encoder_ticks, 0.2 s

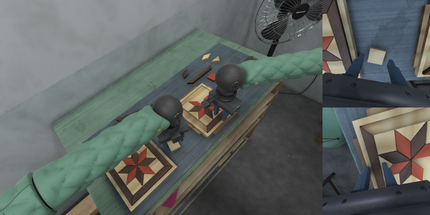R joints 57 71 -60 133 -98 96 -28, 552 -344 52, 0 0 -100, 100 -7 0, 30. L joints 95 18 -100 111 -89 80 72, 615 -125 57, 0 0 -100, -35 -94 0, 57. Torso joints 583. Camera 381 62 668, 50 -35 -79, -70 -70 -13
2702,2859,1369,3559,931,3143,1732,30,3130,2250,911,3314,1036,2961,2872,57,583

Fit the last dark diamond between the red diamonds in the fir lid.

2702,2859,1369,3559,931,3143,1731,35,3130,2250,911,3314,1036,2961,2871,57,583
